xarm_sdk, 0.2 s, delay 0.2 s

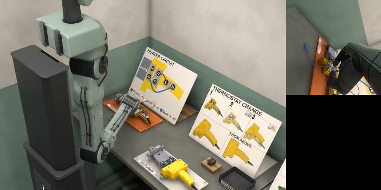R 501 270 84, 44 7 -89, 36 90 25, 6, tips 22 38 129, 24 75 131, 8 52 89, -14 48 79. Camera -674 -1139 1396, 56 62 -55, 74 -67 -1
arm.set_servo_cartesian([500.6, 269.6, 84.2, 164.4, 21.7, 152.5])
arm.set_gripper_position(46)
arm.move_thumb(22.2, 38.3, 128.7)
arm.move_index(23.6, 74.9, 130.6)
arm.move_middle(8.3, 52.3, 89.2)
arm.move_ring(-13.7, 48.4, 79.5)

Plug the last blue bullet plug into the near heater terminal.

arm.set_servo_cartesian([492.3, 276.3, 84.8, 167.2, 9.9, 140.6])
arm.set_gripper_position(48)
arm.move_thumb(22.1, 37.4, 128.8)
arm.move_index(23.4, 74.9, 131.0)
arm.move_middle(8.3, 52.5, 88.6)
arm.move_ring(-13.7, 48.4, 79.6)
